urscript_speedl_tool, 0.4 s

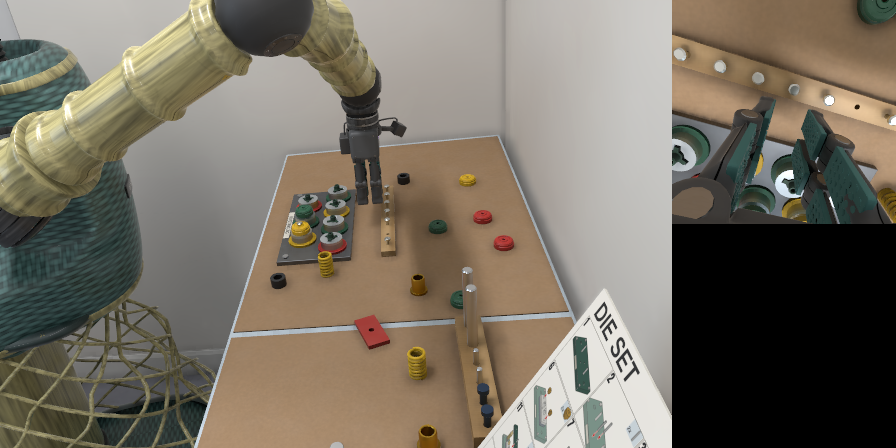R -7 602 1191, -1 100 0, -5 0 -100, 28. Base. Camera 676, -6 49 87, 99 13 0

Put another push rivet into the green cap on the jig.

speedl(in_tool([0.111, 0.003, 0.037, 0.00, 0.00, 0.00]), a=5)
rq_move(191)
set_base([0.000, 0.000, 0.000])
